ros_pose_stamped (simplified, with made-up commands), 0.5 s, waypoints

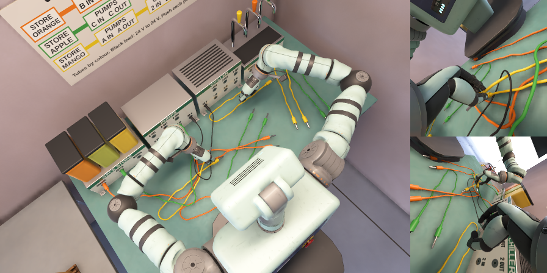R 445 -304 147, 12 1 -99, 1 100 1, 13, tips 15 22 91, 14 57 92, 5 37 62. L 376 -16 76, 3 -9 -100, 89 46 -1, 5, tips 13 -30 104, 18 -45 105, 3 -50 105. Base. Camera 54 115 1104, 36 -17 -92, -64 -76 -10
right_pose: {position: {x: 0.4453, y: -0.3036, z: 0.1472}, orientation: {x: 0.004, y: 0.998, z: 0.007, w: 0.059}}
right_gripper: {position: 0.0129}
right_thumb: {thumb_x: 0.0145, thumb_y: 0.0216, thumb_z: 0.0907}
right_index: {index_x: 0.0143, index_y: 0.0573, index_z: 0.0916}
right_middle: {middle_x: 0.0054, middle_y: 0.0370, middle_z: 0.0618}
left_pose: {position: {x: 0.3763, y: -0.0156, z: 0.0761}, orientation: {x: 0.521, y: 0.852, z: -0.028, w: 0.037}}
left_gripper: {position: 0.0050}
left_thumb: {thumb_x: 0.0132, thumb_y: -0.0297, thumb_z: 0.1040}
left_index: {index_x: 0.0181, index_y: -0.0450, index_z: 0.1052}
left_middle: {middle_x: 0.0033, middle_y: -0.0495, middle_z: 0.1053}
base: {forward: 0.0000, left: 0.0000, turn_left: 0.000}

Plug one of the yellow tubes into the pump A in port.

right_pose: {position: {x: 0.4452, y: -0.3038, z: 0.1471}, orientation: {x: 0.004, y: 0.998, z: 0.006, w: 0.059}}
right_gripper: {position: 0.0131}
right_thumb: {thumb_x: 0.0143, thumb_y: 0.0215, thumb_z: 0.0908}
right_index: {index_x: 0.0143, index_y: 0.0579, index_z: 0.0917}
right_middle: {middle_x: 0.0055, middle_y: 0.0370, middle_z: 0.0619}
left_pose: {position: {x: 0.4223, y: 0.0176, z: 0.0769}, orientation: {x: 0.355, y: 0.933, z: -0.022, w: 0.049}}
left_gripper: {position: 0.0000}
left_thumb: {thumb_x: 0.0143, thumb_y: -0.0427, thumb_z: 0.0992}
left_index: {index_x: 0.0171, index_y: -0.0359, index_z: 0.1012}
left_middle: {middle_x: 0.0036, middle_y: -0.0446, middle_z: 0.1034}
base: {forward: 0.0000, left: -0.0001, turn_left: 0.000}
